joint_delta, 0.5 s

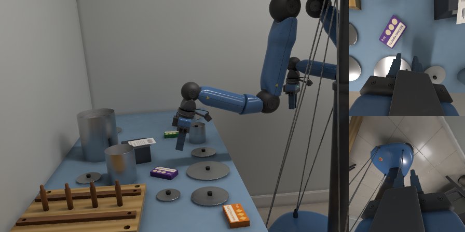R joints -2 -40 141 0 -101 0, 193 -210 97, 0 0 -100, 5 -100 0, 21. L joints 49 6 105 4 -96 -15, 381 537 101, 22 14 -97, 55 -84 0, 32. Torso joints 733. Base. Camera -412 1532 574, 61 -75 -27, -79 -61 -8

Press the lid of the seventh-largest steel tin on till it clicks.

R499500500500500501500 L634601324522552362500 B500500500
